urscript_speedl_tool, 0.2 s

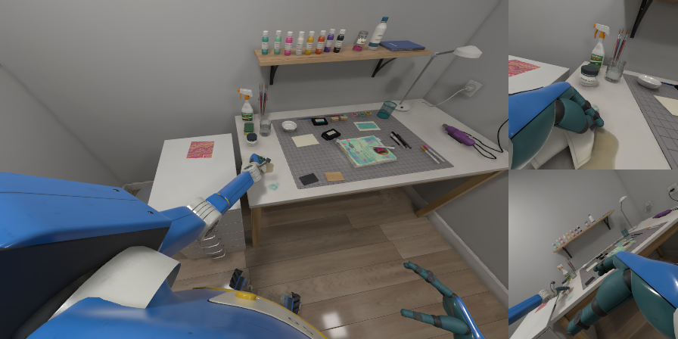R 399 531 44, -82 17 54, 54 -9 84, 96, tips 15 -12 123, 21 106 124, 4 106 125. L 59 698 646, 64 62 46, 58 0 -81, 0, tips 10 -57 117, 20 -39 121, 5 -69 123. Base. Head 20 50. Camera 1469, 0 77 64, 100 0 0

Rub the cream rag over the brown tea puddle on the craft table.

speedl(in_tool([0.000, 0.000, 0.000, 0.00, 0.00, 0.00]), a=5) # right
rq_move(0) # right
set_thumb([0.000, 0.000, 0.000]) # right
set_index([0.000, 0.000, 0.000]) # right
set_middle([0.000, 0.000, 0.000]) # right
speedl(in_tool([0.050, 0.126, 0.065, 0.00, 0.00, 0.00]), a=5) # left
rq_move(255) # left
set_thumb([0.000, 0.000, 0.000]) # left
set_index([0.000, 0.000, 0.000]) # left
set_middle([0.000, 0.000, 0.000]) # left
set_base([0.000, 0.000, 0.00])
set_head([0.00, 0.00])
